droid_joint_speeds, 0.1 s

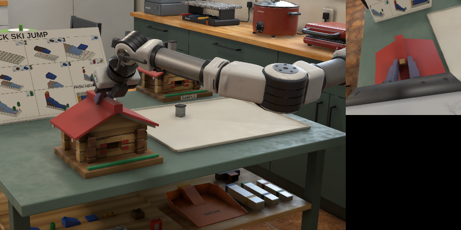R joints -88 84 80 80 76 58 30, 785 403 161, 68 -20 -70, -28 -96 0, 24. Torso joints 637. Base. Camera -302 1371 545, 63 -72 -28, -75 -66 2

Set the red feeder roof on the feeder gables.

[-0.01, -0.02, 0.01, 0.00, 0.01, -0.01, 0.01, 1.00, 0.000, 0.000, 0.000, 0.00]
